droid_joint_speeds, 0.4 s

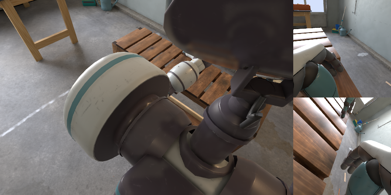R joints 95 21 -77 49 104 -49 -79, 962 -58 828, 33 1 -94, 7 100 3, 85, tips 21 6 154, 30 111 155, 6 111 154. L joints 52 14 -13 83 -27 -78 103, 891 365 806, 58 2 -82, -11 -99 -10, 85, tips 23 -5 153, 30 -111 155, 6 -111 154. Torso joints 464. Base. Camera -63 22 1585, 47 36 -80, 67 -74 6

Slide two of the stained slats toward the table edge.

[-0.07, -0.01, 0.00, -0.02, 0.00, 0.06, -0.05, 0.29, 0.000, 0.000, 0.000, 0.000, 0.000, 0.000, 0.000, 0.000, 0.000, 0.10, 0.03, 0.03, -0.01, 0.06, -0.04, -0.09, 0.28, 0.000, 0.000, 0.000, 0.000, 0.000, 0.000, 0.000, 0.000, 0.000, 0.000, 0.000, 0.000, 0.000]
